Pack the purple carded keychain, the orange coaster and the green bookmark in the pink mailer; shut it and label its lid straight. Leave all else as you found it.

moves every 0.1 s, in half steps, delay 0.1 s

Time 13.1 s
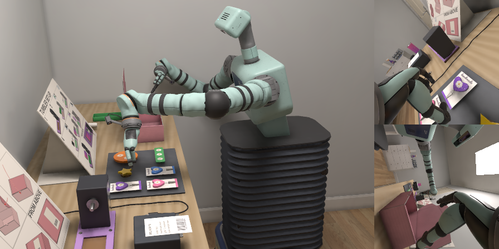C522 R459642731458561432529438427081t513490603i518589604m503590605e527668795 L452657559500600500485500599033t513492592i513429592m505463562e522609565

hold
hold
L498504500
L483520491
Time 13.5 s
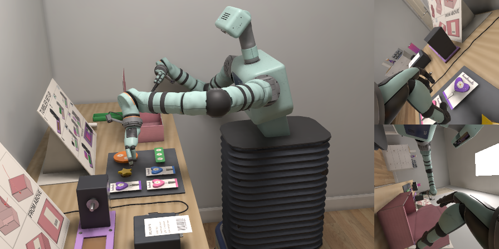C522 R460641731458560432529438427081t513490603i518589604m503590605e527667795 L452656559499600500485500599033t513492592i513429592m505463562e522608565

L469536480500500498500
L463546476
L465552478
L475550485
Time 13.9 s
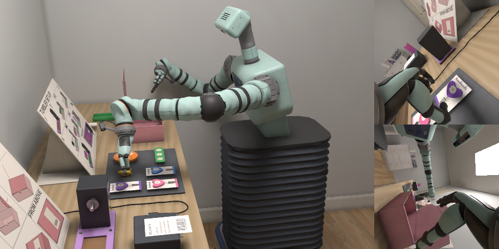C522 R460641731458560432529438427081t513490603i518589604m503590605e527667795 L446663555501600501485500599033t513492592i513429592m505463562e517613568

L488544493
L498534496
L502522498
L502510500
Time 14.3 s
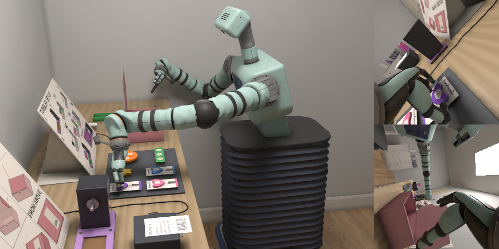C522 R460641731458560432529438427081t513490603i518589604m503590605e527667795 L442673553501600500485500599033t513492592i513429592m505463562e513620572

L502502502
hold
hold
Li500501500
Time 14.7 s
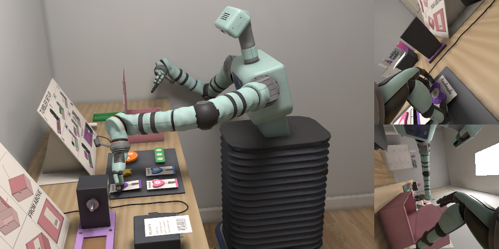C522 R460641731458560432529438427081t513490603i518589604m503590605e527667795 L442675553501600500485500599033t513492592i513429592m505463562e513620572

Lt500495499i500506500
hold
Lt500497499i500500499
Lt500499500i500502499m500500499
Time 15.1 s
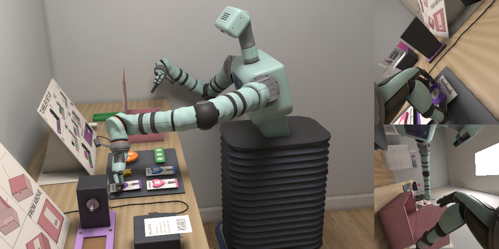C522 R460641731458560432529438427081t513490603i518589604m503590605e527667795 L442675553501600500485500599030t513490591i513430593m505463562e513620572

Lt500498500i501505499m500500497
hold
Lt500496499i501507498m500500497
Lm500500497
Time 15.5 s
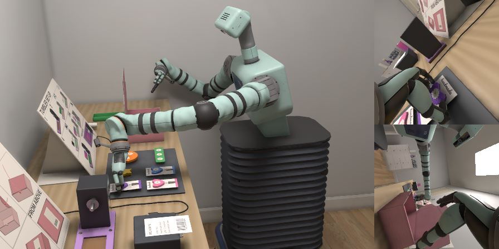C522 R460641731458560432529438427081t513490603i518589604m503590605e527667795 L442675553501600500485500599030t513490591i513430592m505463560e513621572

hold
Li501506499m500500497
hold
L502486500
L502466500m500499498
